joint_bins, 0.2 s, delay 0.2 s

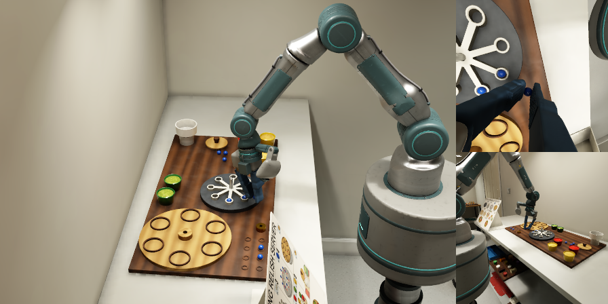R joints -4 35 111 10 45 -62, 497 61 937, -18 11 -98, -83 52 21, 13. Torso joints 230. Base. Camera 414 1546 2026, 10 -84 -53, -99 -11 0

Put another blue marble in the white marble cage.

139 133 125 130 125 131 25 128 128 128 128
